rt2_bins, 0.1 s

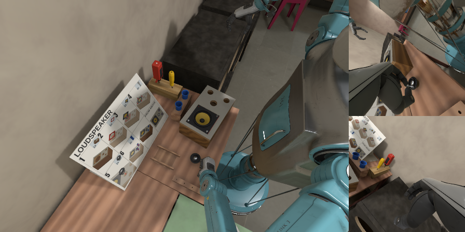R 332 -460 1137, 0 0 -100, 100 0 0, 57, tips 15 11 124, 21 82 125, 4 83 125. L 331 194 890, 35 -2 -94, 6 100 0, 0, tips 17 -36 106, 19 -56 108, 7 -44 68. Base. Camera 378 436 1734, 15 -48 -87, -95 -30 0

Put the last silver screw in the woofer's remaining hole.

0 128 128 128 128 128 128 104 128 128 128 128 128 128 128 128 128 132 112 136 128 128 120 255 128 128 128 128 128 128 128 128 128 128 128 128
